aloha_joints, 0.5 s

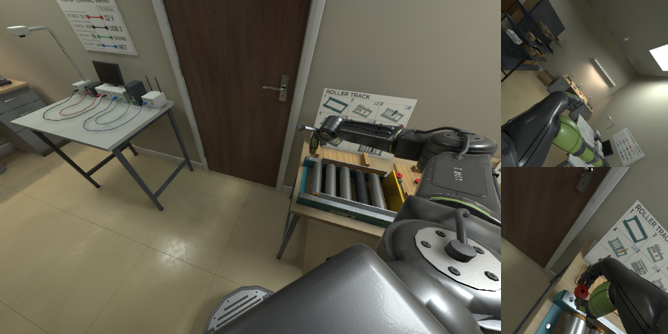R joints 76 75 -94 82 53 -51 66, 505 -563 99, 0 0 -100, 76 -65 0, 22, tips 15 28 124, 25 64 126, 6 65 125, -10 43 56, -22 42 51. L joints -7 104 59 143 47 -97 165, 382 340 622, 99 -15 3, -15 -99 -2, 96, tips 15 12 123, 21 -106 124, 4 -106 125, -13 -107 122, -28 -104 102. Torso joints 456. Base. Head -26 47. Camera 93 -36 625, 61 -30 -73, -43 -90 0
[-0.122, 1.823, 1.027, 2.493, 0.828, -1.689, 2.872, 1.00, 0.015, 0.012, 0.123, 0.021, -0.106, 0.124, 0.004, -0.106, 0.125, -0.013, -0.107, 0.122, -0.028, -0.104, 0.102, 1.320, 1.309, -1.643, 1.431, 0.931, -0.888, 1.147, 0.23, 0.015, 0.028, 0.124, 0.025, 0.064, 0.126, 0.006, 0.065, 0.125, -0.010, 0.043, 0.056, -0.022, 0.042, 0.051, 0.456, 0.000, 0.000, 0.000, -0.449, 0.819]

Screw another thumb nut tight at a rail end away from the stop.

[-0.122, 1.823, 1.027, 2.493, 0.829, -1.689, 2.872, 1.00, 0.015, 0.012, 0.123, 0.021, -0.106, 0.124, 0.004, -0.106, 0.125, -0.013, -0.107, 0.122, -0.028, -0.104, 0.102, 1.310, 1.320, -1.645, 1.465, 0.905, -0.894, 1.183, 0.08, 0.018, 0.044, 0.120, 0.023, 0.055, 0.123, 0.006, 0.060, 0.123, -0.011, 0.044, 0.055, -0.021, 0.041, 0.052, 0.456, 0.000, 0.000, 0.000, -0.449, 0.819]
